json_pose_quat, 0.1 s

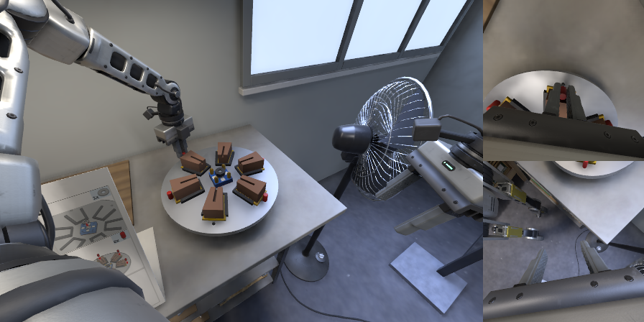R 408 -114 1077, -12 32 -94, 93 36 0, 60. L 445 446 973, 0 0 -100, 100 -7 0, 12. Base. Head 28 41. Camera 115 40 1351, 67 36 -65, 47 -88 0
{"right": {"position": [0.408, -0.114, 1.077], "rotation": [0.142, -0.557, -0.813, -0.099], "gripper": 0.060}, "left": {"position": [0.445, 0.446, 0.973], "rotation": [0.001, 0.730, 0.684, 0.000], "gripper": 0.012}, "base": [0.000, 0.000, 0.000], "head": [0.490, 0.708]}

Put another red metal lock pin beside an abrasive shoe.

{"left": {"position": [0.445, 0.447, 0.964], "gripper": 0.000}, "head": [0.489, 0.707]}
